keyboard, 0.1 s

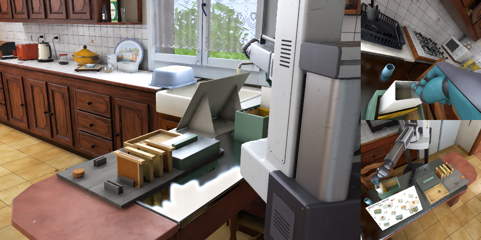R 438 326 1586, 9 100 4, 99 -9 14, 0, tips 31 51 119, 20 57 122, 5 43 119, -8 29 64, -17 31 56. Base. Camera 550, 0 29 96, 100 0 0

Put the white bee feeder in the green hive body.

> f11
